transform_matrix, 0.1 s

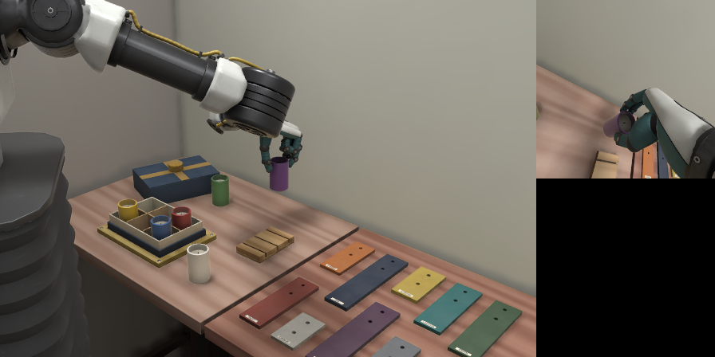R 349 -595 158, 0 -1 -100, 49 -87 1, 38, tips 15 19 124, 24 72 126, 6 73 125, -10 43 56, -22 41 51. Base. Camera -1008 -323 758, 89 -16 -42, -18 -98 0
matrix: 0.873 0.488 0.001 0.349 0.488 -0.873 -0.009 -0.595 -0.003 0.008 -1.000 0.158; gripper: 0.038; thumb: 0.015 0.019 0.124; index: 0.024 0.072 0.126; middle: 0.006 0.073 0.125; ring: -0.010 0.043 0.056; little: -0.022 0.041 0.051
base: 0.000 0.000 0.000

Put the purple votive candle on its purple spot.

matrix: 0.788 0.616 -0.006 0.353 0.616 -0.788 0.002 -0.539 -0.004 -0.005 -1.000 0.159; gripper: 0.024; thumb: 0.016 0.034 0.122; index: 0.023 0.063 0.123; middle: 0.006 0.066 0.123; ring: -0.011 0.042 0.056; little: -0.021 0.041 0.051
